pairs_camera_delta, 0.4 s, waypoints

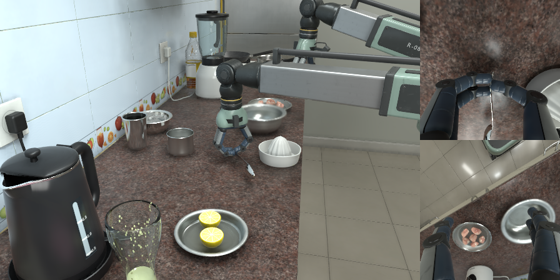R 326 -211 1244, -1 90 43, -66 31 -68, 126, tips 0 -75 146, 12 74 147, -12 74 147. L 68 42 1039, 6 91 41, 97 -15 21, 0, tips 0 8 129, 12 -5 130, -12 -4 130. Camera 1382, -2 -92 -40

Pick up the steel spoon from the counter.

R: position x=+0 y=+0 z=+0 | L: position x=-2 y=-32 z=-21 rotation rx=-4.5 ry=+9.1 rz=+5.6 thumb thumb_x=+0 thumb_y=-13 thumb_z=-11 index index_x=+0 index_y=+11 index_z=-6 middle middle_x=+0 middle_y=+8 middle_z=-4
